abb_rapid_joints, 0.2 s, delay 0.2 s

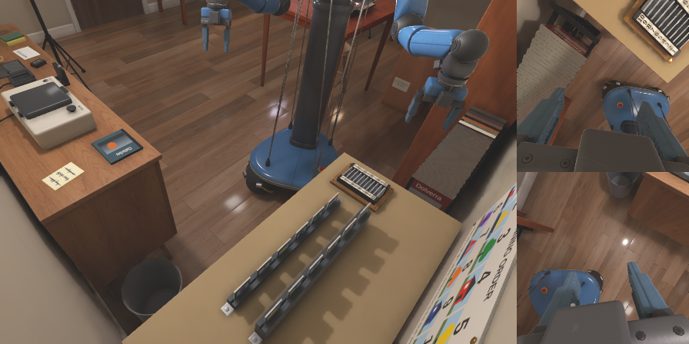R joints 33 -8 131 15 -107 -38, 383 -348 231, 34 7 -94, 19 -98 0, 62. L joints 19 21 91 0 -112 -19, 528 367 206, 0 0 -100, 0 -100 0, 94. Torso joints 803. Base. Camera 1370 65 739, -66 -15 -73, -28 96 5
T_ROB_R: MoveAbsJ [32.9,-8.5,130.6,14.6,-106.9,-37.8], vmax, fine, tool0;
T_ROB_R: g_MoveTo 62.0;
T_ROB_L: MoveAbsJ [18.6,21.1,91.3,0.0,-112.4,-18.6], vmax, fine, tool0;
T_ROB_L: g_MoveTo 94.0;
Set_torso [802.7];
Set_base [0.0,0.0,0.0];

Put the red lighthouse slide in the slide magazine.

T_ROB_R: MoveAbsJ [32.8,-8.2,130.3,14.6,-106.9,-37.7], vmax, fine, tool0;
T_ROB_L: MoveAbsJ [18.5,21.3,90.9,-0.1,-112.3,-18.5], vmax, fine, tool0;
Set_base [52.2,-53.6,9.0];
